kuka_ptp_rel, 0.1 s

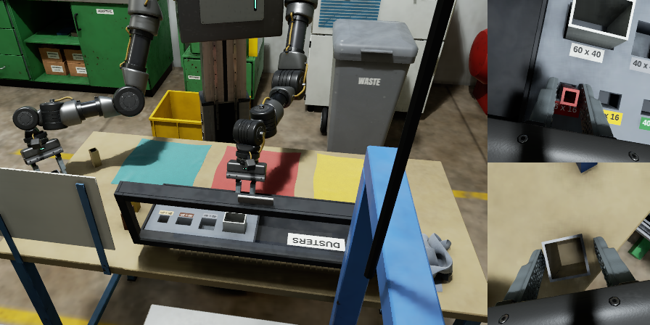R joints 26 13 82 79 -4 -104 -106, 359 -637 49, 36 21 -91, 50 -87 0, 59. L joints 33 -12 -35 60 -8 -70 25, 619 -60 69, 39 -15 -91, -35 -93 0, 27. Torso joints 936. Base. Camera 1502 -243 884, -79 16 -60, 20 98 0

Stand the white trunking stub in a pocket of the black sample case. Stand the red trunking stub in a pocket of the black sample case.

R: PTP_REL {A1 0.01, A2 0.01, A3 -0.02, A4 0.04, A5 0.00, A6 -0.06, A7 0.02}
R: GRIP(56.6)
L: GRIP(31.1)
